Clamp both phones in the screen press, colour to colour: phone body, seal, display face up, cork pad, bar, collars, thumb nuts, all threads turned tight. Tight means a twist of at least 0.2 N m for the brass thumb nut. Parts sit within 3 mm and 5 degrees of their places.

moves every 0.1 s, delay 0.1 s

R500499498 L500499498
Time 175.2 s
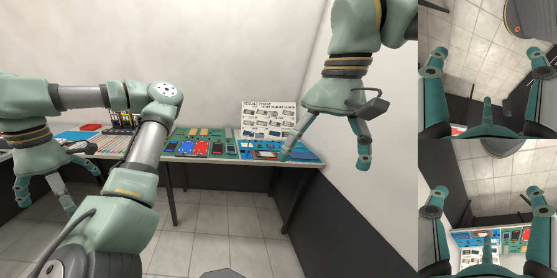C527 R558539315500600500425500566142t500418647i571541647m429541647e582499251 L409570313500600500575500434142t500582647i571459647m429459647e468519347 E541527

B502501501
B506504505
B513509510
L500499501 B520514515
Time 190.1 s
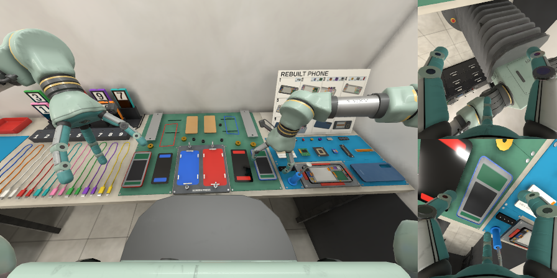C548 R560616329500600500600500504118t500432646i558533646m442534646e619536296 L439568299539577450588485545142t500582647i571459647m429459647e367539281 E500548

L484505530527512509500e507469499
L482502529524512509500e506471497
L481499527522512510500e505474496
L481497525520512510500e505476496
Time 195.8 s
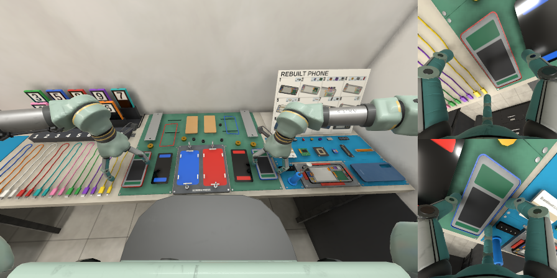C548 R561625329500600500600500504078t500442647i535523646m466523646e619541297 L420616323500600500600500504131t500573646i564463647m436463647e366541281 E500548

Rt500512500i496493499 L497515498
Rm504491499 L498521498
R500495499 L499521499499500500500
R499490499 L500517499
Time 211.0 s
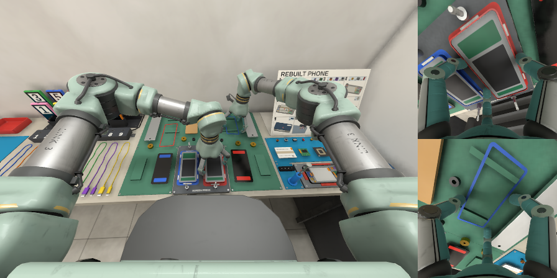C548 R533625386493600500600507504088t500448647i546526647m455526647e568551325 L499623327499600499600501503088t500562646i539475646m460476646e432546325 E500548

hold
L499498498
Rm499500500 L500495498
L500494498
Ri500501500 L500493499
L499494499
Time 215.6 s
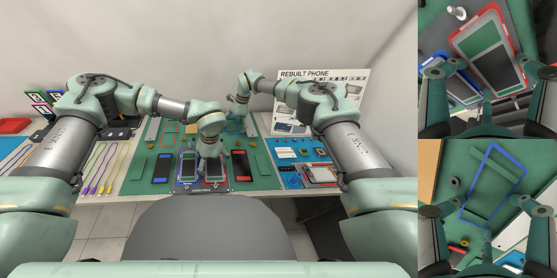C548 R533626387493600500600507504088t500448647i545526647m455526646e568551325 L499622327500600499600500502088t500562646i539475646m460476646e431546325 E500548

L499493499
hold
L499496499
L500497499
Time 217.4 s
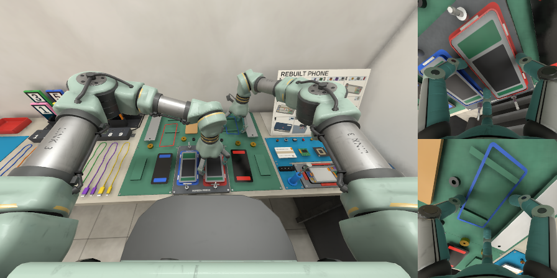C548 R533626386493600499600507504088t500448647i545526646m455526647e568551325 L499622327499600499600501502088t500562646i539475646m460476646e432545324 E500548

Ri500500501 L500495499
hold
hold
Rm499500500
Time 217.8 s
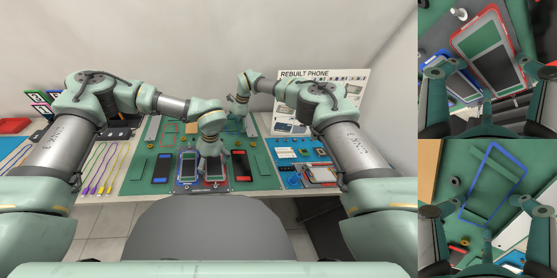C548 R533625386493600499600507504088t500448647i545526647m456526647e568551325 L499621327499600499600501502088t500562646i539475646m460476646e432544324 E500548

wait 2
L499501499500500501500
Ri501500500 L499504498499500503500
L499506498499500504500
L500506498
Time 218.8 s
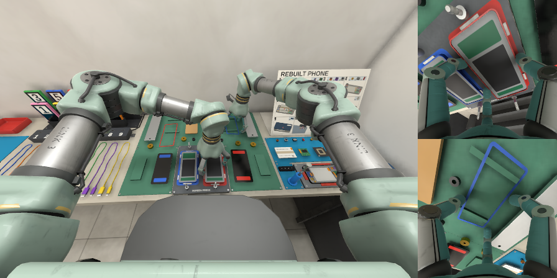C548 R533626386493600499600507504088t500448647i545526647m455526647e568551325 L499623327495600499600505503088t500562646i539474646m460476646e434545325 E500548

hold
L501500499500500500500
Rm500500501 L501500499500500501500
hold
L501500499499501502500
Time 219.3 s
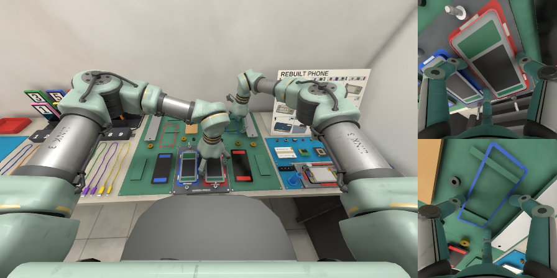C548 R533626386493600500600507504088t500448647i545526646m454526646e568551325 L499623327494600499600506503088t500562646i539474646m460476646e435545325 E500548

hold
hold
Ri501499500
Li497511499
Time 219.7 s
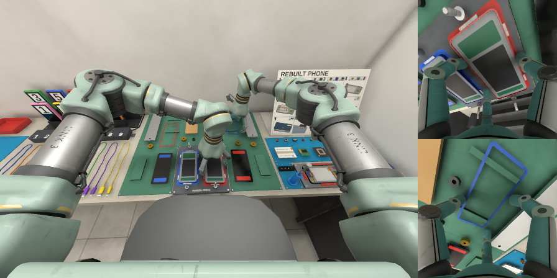C548 R533626386493600499600507504088t500448647i545526646m455526647e568551325 L499623327493600498600507502088t500562646i539474646m460476646e436544325 E500548

hold
Ri501500500m501500500
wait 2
Lt500493501i498505500m502504500
L500500500t500501500i499500500m500500501
Lt500502500i501499500m499499500
Ri501500501 Lt500503500i503499500m498499500
Lt500503499i505499500m496499499
Rm500501500 L500500499t500506499i513495500m489495499
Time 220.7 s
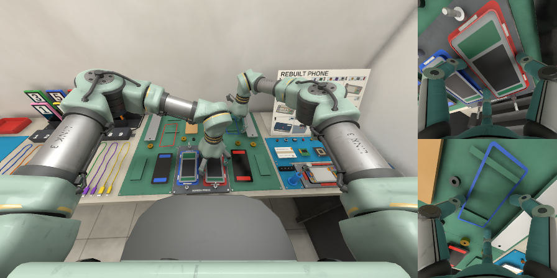C548 R533625386493600499600507504088t500448647i545526647m455526647e568551325 L499623327493600498600507502093t500565646i540473646m457474647e436544325 E500548

Lt500510500i521492500m485492500
Rm500500499 Lt500505501i522491499
Ri501500500m499500500 Lt500500501i512496499
Lt500497501i501500500m497499500
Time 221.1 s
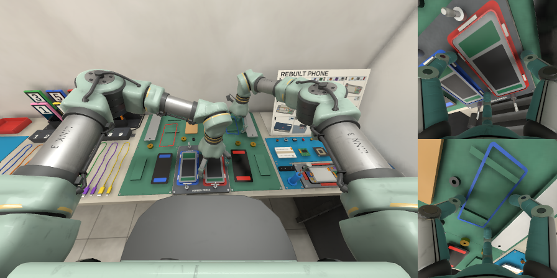C548 R533625386493600500600507504088t500448647i545526647m455526646e568551325 L499623327493600498600507502123t500572646i562465646m443467647e436544325 E500548

Li496502501m499500500
Rm501500500 Lt500497500
L499496499
L499489499t500496500
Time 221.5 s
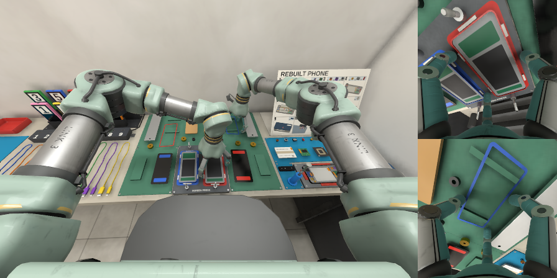C548 R533626386493600500600507504088t500448647i545526647m455526646e568551325 L499623327493600498600507502120t500570646i558466647m443467647e436544325 E500548

L499482499
Ri502501500 L500479499
L500483499t500499500
L500489499
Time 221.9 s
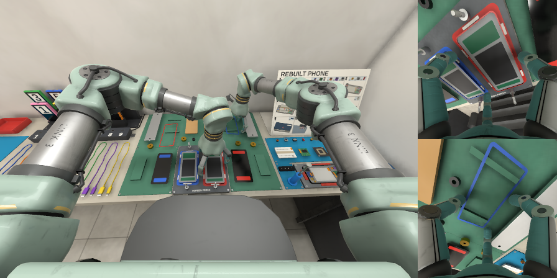C548 R533626386493600500600507504088t500448647i545526647m455526646e568551325 L499618327493600498600507502118t500567646i558466647m443467647e436541325 E500548

Rm500499500
hold
hold
hold
Rt500508500i493496500m507496500 Lt500492500i493504500m507504500
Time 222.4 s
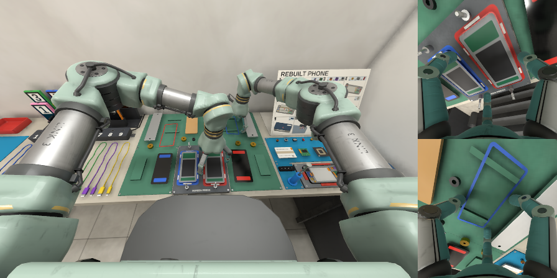C548 R533626386493600500600507504088t500448647i545526646m455526646e568551325 L499617327493600498600507502117t500567646i558466647m443467647e436540324 E500548

Rt500501500i498499500m502499500 Lt500488500i490506500m510506500
Rt500503500i494497500m505497500 Lt500492500i495503500m504503500
Rt500502500i495497500m504498500 Lt500499500i497502500m503502500
Rt500504500i494497500m505497500 Lt500505500i498501500m502501500
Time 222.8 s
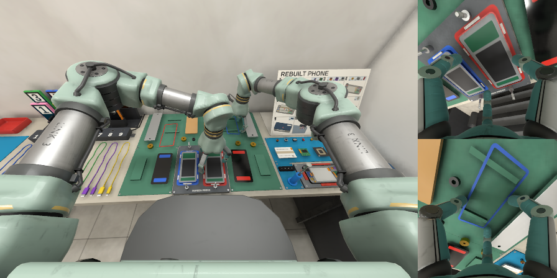C548 R533626386493600500600507504080t500451647i542524646m459524646e568551325 L499617327493600498600507502100t500557646i551471647m449471647e436540324 E500548

Ri495497500 Lt500501500i497502500m503502500
Rt500504500m504497500 Lt500497500m502501500
Rt500505499i496497499 Lt500497500i498501500m502501500
Lt500496500i496503500m505503500
Ri496496499m504497499 Lt500499500i499501500m502501500
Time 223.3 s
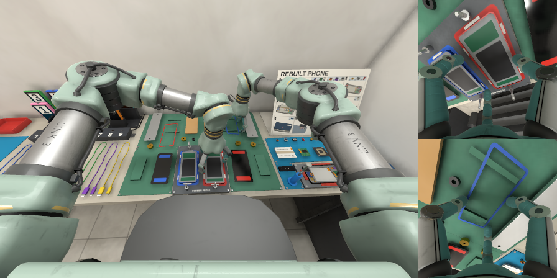C548 R533626386493600499600507504075t500453647i538524646m462523647e568551325 L499617327493600498600507502095t500557646i548472647m452472647e436540324 E500548

R499496498t500504500i496497500m504497499 L497496500t500496500i496502500m504502500
R499488498t500504500m504497499 L494491503t500499500i502499500m498499500
R498475496i497498500 L485486510501499499500
R496460493t500503500i497498500m503498500 L473484519
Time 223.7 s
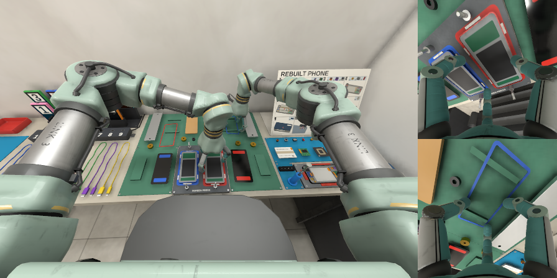C548 R533624386492600499600508504063t500459646i534520646m466520646e568549324 L498616327493600498600507502090t500554646i546474647m455474647e434538324 E500548

R491455487499500500500t500500501i502501501m498501501 L462486526501499498500
R491465487m498501501 L467491522
R493481490 L479495513500500499500
hold
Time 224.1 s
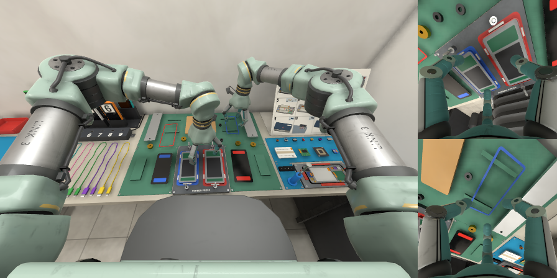C548 R530612383492600499600508504064t500460647i535520647m466520646e570542323 L488612335495600499600505503093t500555646i548473647m453473647e424536322 E500548

hold
hold
L500499499
Rt500499500i501500500m498501500
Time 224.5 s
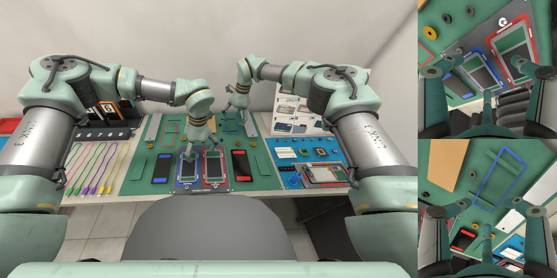C548 R532611382492600498600508503065t500459647i535520647m465520646e572541322 L489611334494600499600506502093t500555646i548473647m453473647e426535321 E500548

R502500501t500490500i508505500m491505500 L495499502
R506503505501501500500t500489500i510506500m490506500 L489499507
R510507509 L476498517500500499500
R510510510 L463498526
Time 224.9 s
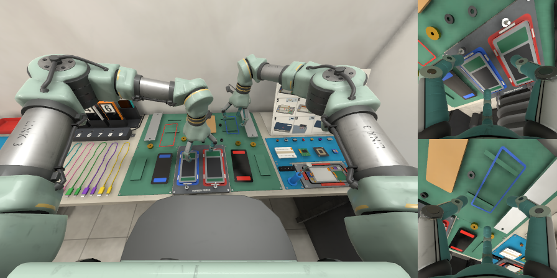C548 R532613384492600499600508503084t500449647i543525647m457525646e570543324 L485612338495600499600505503093t500555646i548473647m453473647e422536321 E500548

R508510507501501500500 L452498534501499498500
R504509503 L446498539501499498500
R501506500 L443498541501499498500
L442498542501500498500
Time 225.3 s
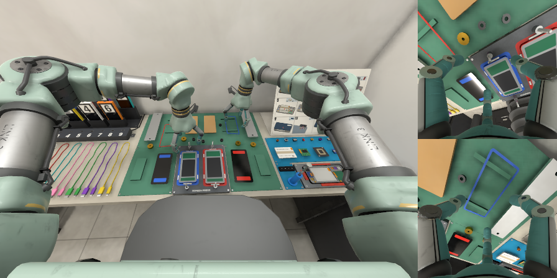C548 R535615385492600499600508502087t500449647i545526647m456526646e571544323 L471611349497600499600503503093t500555646i548473647m453473647e412535317 E500548

L443500541501500498500
L444501540501500498500
L451505534
L461509527
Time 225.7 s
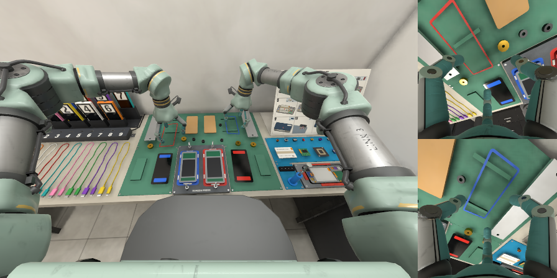C548 R534617387492600500600508502087t500449647i545526647m456526646e569546324 L451612363499600500600501504093t500555646i548473647m453473647e403538314 E500548

R501499498 L476511517
L488510509
L496508502
L500505500
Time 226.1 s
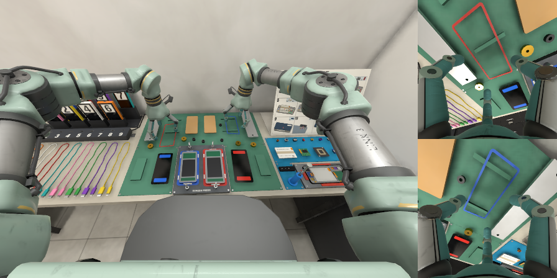C548 R536616386492600500600508502087t500449647i545526647m456526646e571545323 L447615367500600500600500503093t500555646i548473647m453473647e403539313 E500548

hold
hold
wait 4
L502498498
hold
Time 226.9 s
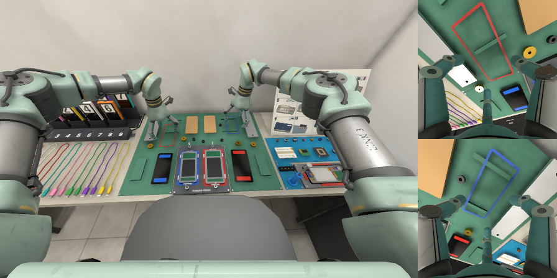C548 R536616386492600500600508502087t500449647i545526647m456526646e571545323 L447616367499600500600501503093t500555646i548473647m453473647e403540314 E500548

hold
hold
R500505497 L497504499500500497500
R500512497 L494509499500500495500
R500520497 L494518499500501493500
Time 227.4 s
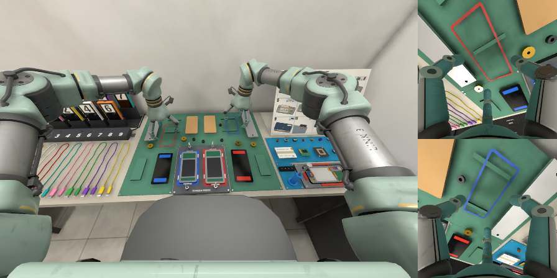C548 R536616385492600500600508502087t500449647i545526647m456526646e571546323 L447616367501600500600499503093t500555646i548473647m453473647e402541313 E500548

R500523498 L496523499500501493500
R500520498 L499521499
R500514498 L500516499
R501507498 L501508499
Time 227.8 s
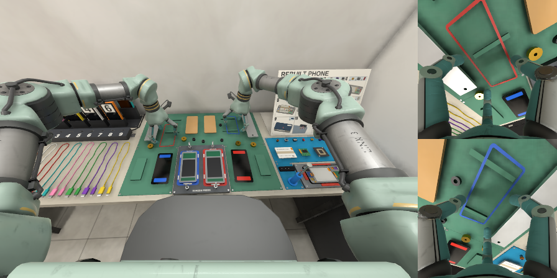C548 R535624385492600499600508502087t500449647i545526647m455526646e571550323 L446623367507600499600493502093t500555646i548473647m453473647e400546312 E500548

R501502498
hold
hold
hold
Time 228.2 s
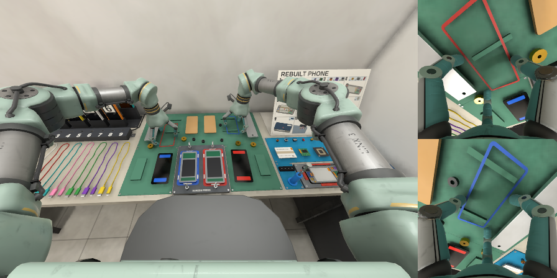C548 R534626387492600500600508502087t500449647i545526647m455526646e569551324 L444625368507600500600493503093t500555646i548473647m453473647e398548313 E500548

Rt500508500i493496500m507496500 Lm499499500
Rt500502499i498499500m503498500
Rt500503499i495497500m505497500 Li500499500
Rt500502500i496498500m504497500
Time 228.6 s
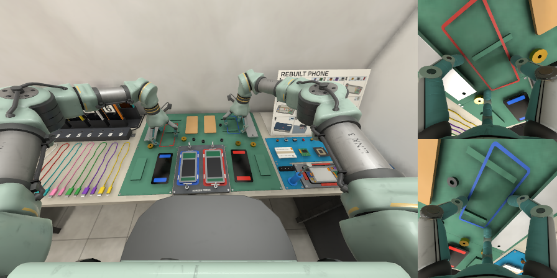C548 R534626387493600500600507502081t500452646i543524646m458524646e569551325 L444625368507600500600493503093t500555646i548473647m453473647e398548313 E500548

hold
Rt500502500
hold
R500498498
R500496498
R500494498 Lm499499500
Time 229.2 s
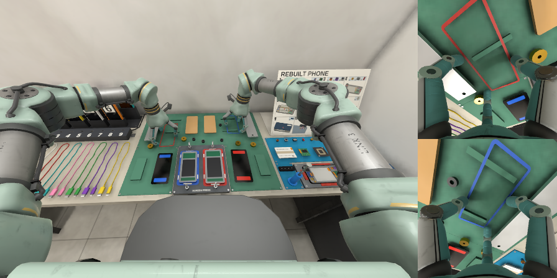C548 R534626387492600500600508502076t500453646i540523647m460523647e569551325 L444625368507600500600493503093t500555646i548472647m453473647e398548313 E500548

R500491498t500504500i496497500m505497500
R500488498t500504500
R500489498t500504500i496497500
R501492498t500501500i499500500m501500500
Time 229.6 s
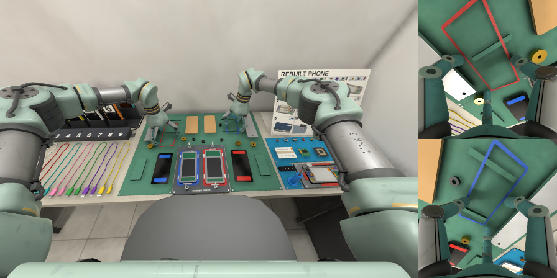C548 R534623386492600500600508502068t500457646i536521647m464520647e569549324 L444625368507600500600493503094t500555646i547472647m452472647e398548313 E500548

R501496498t500504500i495498499m505498499
Rt500500501i499500500m501500500
Rt500503499i495497499m504498499
Rt500499500i502501500m498501500 L500499499500500500500
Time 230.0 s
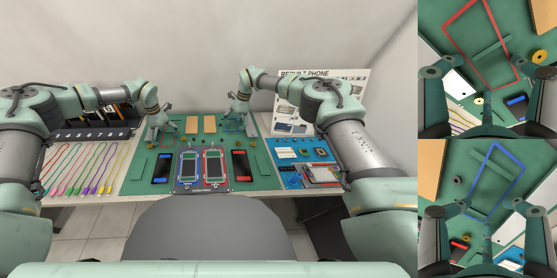C548 R534622386492600500600508502060t500460646i532519646m468519646e569549324 L444625368507600500600493503094t500555646i548472647m452472647e398548313 E500548

Rt500501500
Rt500499501m497501501
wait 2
Rm499501500
Rt500491500i508504501m492505500
Rt500486500i513507501m488507500
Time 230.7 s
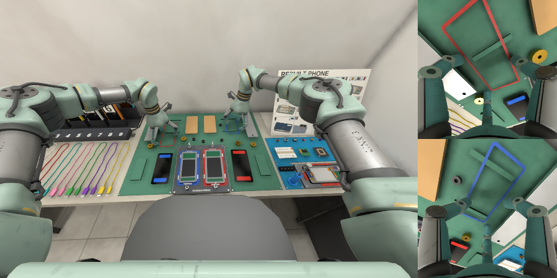C548 R534622386492600500600508502068t500457647i536521646m463521647e569549324 L444625368507600500600493503094t500555646i547472647m452472647e398548313 E500548

hold
hold
hold
hold
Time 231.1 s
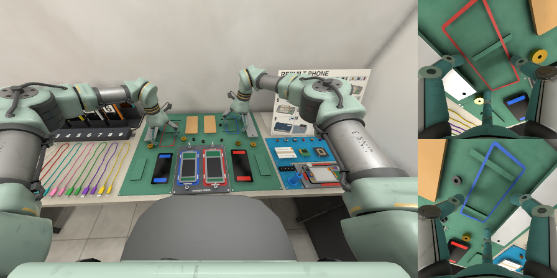C548 R534622386492600500600508502093t500445647i547527647m453527647e569549324 L444625368507600500600493503094t500555646i547472647m452472647e398548313 E500548

R498500501500500499500 Lm500500499
R495503506500501497500 Li501500500
R494506507500501496500
R495508505501501495500 Lm500500501
R498507502 Lm500500501
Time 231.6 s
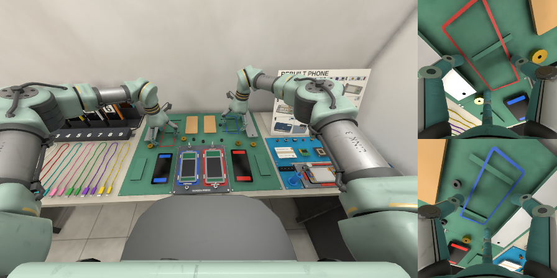C548 R532623388495600499600505501093t500445647i548527647m453527647e563551325 L444625368507600500600493503094t500555646i548473646m452472646e398548313 E500548

R500506500
R501504499
R501502498
hold
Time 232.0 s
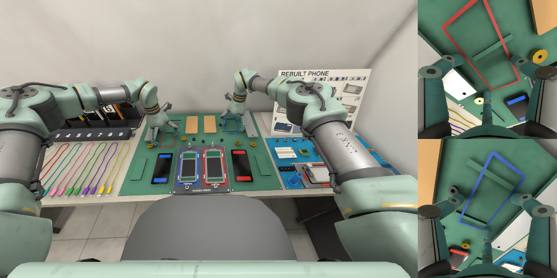C548 R532626389498600500600502501093t500445647i548527647m453527647e562552325 L444625368507600500600493503094t500555646i548473647m452472647e399548313 E500548

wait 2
Rm499501500 Lm501501500
R501500497
hold
Li500500501
Rm498500500
hold
Ri499500499
hold
R501500498 Li500500499
Rm498501500
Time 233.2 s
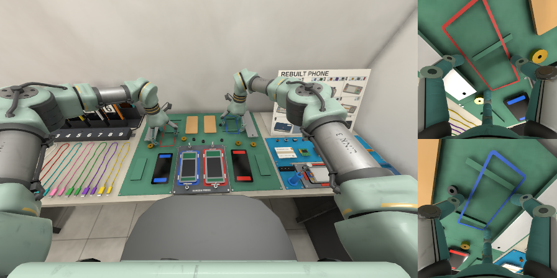C548 R532626389498600500600502501093t500445647i547527646m453527647e562552325 L444625368507600500600493503093t500555646i548473647m453473647e399548313 E500548

R501500498500501500500
Lm499500500
hold
R501500498 Lm499499500
R501500498500500501500
hold
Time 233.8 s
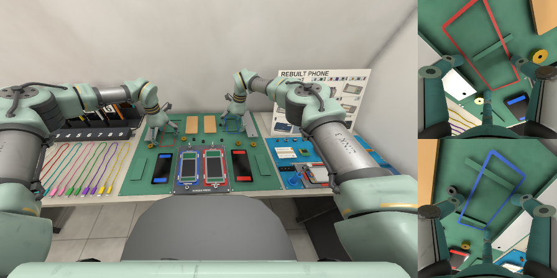C548 R532626389498600500600502500093t500445647i547527646m452527646e561552325 L444625368507600500600493503093t500555646i548473646m453473647e399548313 E500548

Ri501500501 Li500500501
Ri499499501m499500500
Rt500508499i495497500m508496500
Rt500511499m510494500 L501499499
Rt500509500
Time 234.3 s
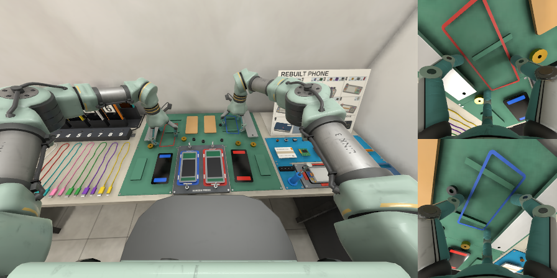C548 R533626389498600500600502500088t500449647i545526646m454526646e562552326 L444625368507600500600493503094t500555646i548472647m452472647e399548313 E500548

Rt500499500i495497500m504497500
Rm499500500
hold
Ri496497500
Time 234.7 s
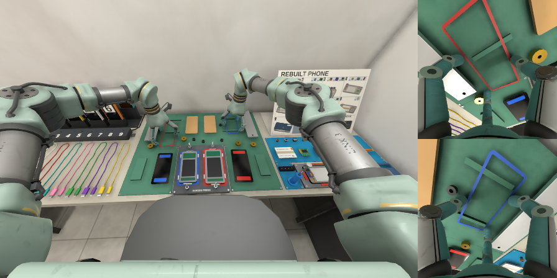C548 R533626389498600500600502500083t500449647i542525646m458525647e561552326 L444625368507600500600493503094t500555646i548472647m452472647e399548313 E500548

Rt500504500i496497500m505497500 Li500501499
hold
Rm505496500
Rt500504500i497497500m505496500
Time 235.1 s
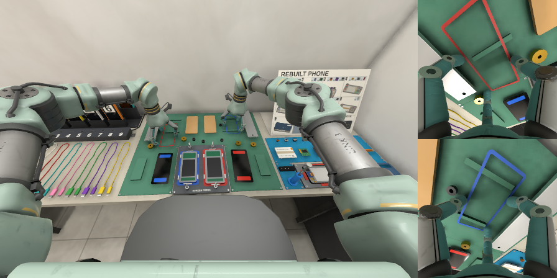C548 R533626389498600500600502500080t500450647i540524646m460525647e561552325 L444625368507600500600493503093t500555646i547473646m452472647e399548313 E500548

R500498498 Li500499500
R500496498 Lm500501500
R500494498
R501491498
R501488498t500505500i497497500
R501489497t500505499i496497499m503496499
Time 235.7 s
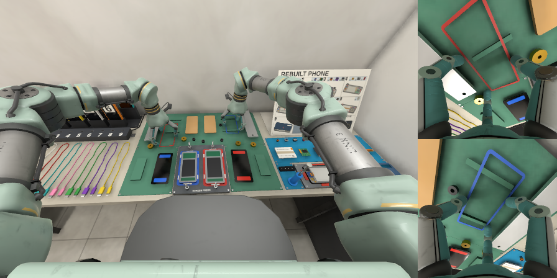C548 R534624388497600500600503500074t500453647i538522646m462523647e563550324 L446625367507600500600493502094t500555646i547472646m452473647e400547312 E500548

Rt500505499m504497499 Lm501500500
Rt500501500i502501500m499501500
R500498498
hold
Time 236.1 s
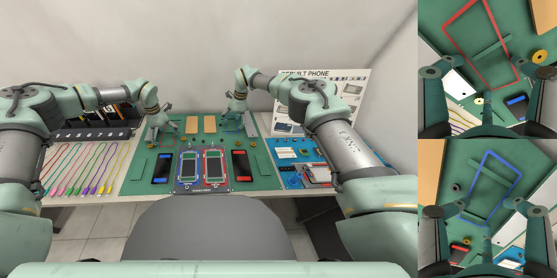C548 R534622388497600500600503500068t500457646i536521646m464521646e564549324 L446625367507600500600493502093t500555646i547472646m452473647e400547312 E500548

R500498498
Rm499500500
Rt500499500m499500500
Rt500492500i507504500m492504500
hold
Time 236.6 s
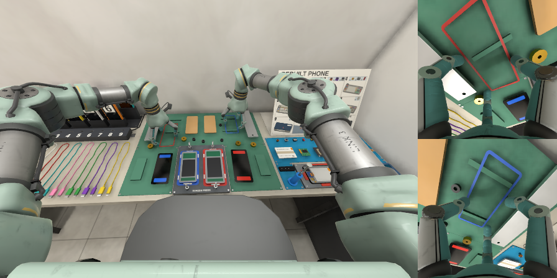C548 R534621388497600500600503500072t500456646i538522646m462522646e564549324 L446625367507600500600493502093t500555646i547472646m452472647e400547312 E500548

hold
hold
hold
hold
R499500495
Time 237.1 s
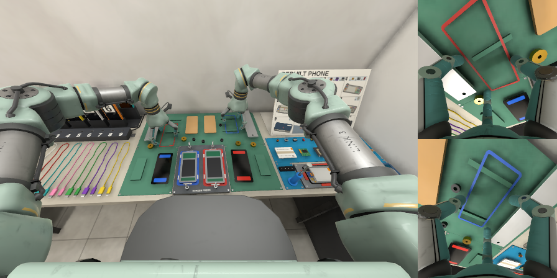C548 R534621388497600500600503500087t500448646i545526646m455526646e564549324 L446625367507600500600493502093t500555646i547472646m452472647e400547312 E500548

R498501491500499498500
R497503490
R498503491
R499504494501500498500
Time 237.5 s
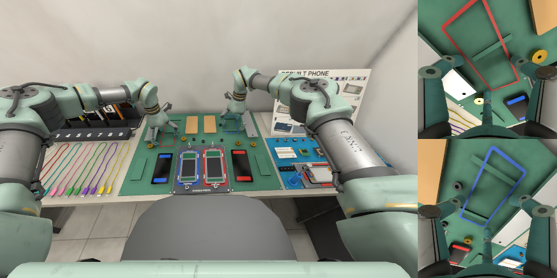C548 R533622386499600500600501501087t500448646i545526646m455526646e565548324 L446625367507600500600493502093t500555646i547472646m452472647e400547312 E500548

R500504496
hold
R501501498500500500500
hold
